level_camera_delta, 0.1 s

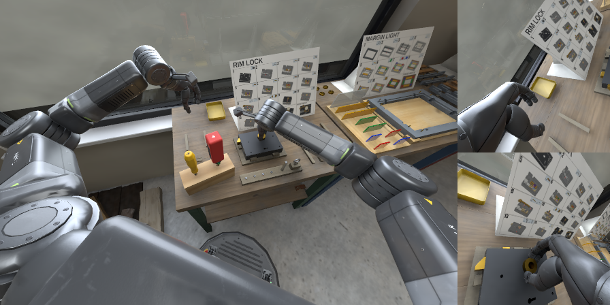R 131 495 442, -1 100 0, 34 0 94, 26, tips 16 25 124, 24 66 125, 6 66 125, -10 43 56, -22 41 51. L -153 386 507, 0 100 0, -35 0 -94, 46, tips 15 -17 124, 23 -77 125, 6 -77 126, -10 -40 66, -22 -39 59. Base. Head 21 51. Camera 558, -2 81 58, 100 2 0

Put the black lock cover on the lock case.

R500500500500500500504t500498500i500502500m500502500r500500501l500500500 L500500500500500500501t500500500i500500500m500500500r500500500l501500499 B500500500
